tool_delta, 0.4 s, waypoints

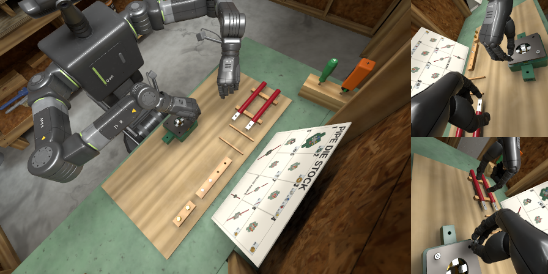R -125 651 382, 3 100 0, 98 -3 17, 2, tips 15 36 124, 24 54 126, 6 53 125, -10 41 59, -22 40 54. L 9 612 462, 0 100 0, 17 0 99, 19, tips 15 -23 124, 15 -71 126, 6 -43 74, -10 -40 66, -22 -39 60. Base. Camera 742, -9 91 40, 99 10 0

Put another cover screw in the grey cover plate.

R501497502500500500498t500506498i500498499m500498499r499500501l500500500 L500500500500500500499t500500500i500500500m500499500r500500500l500500500 B500500500
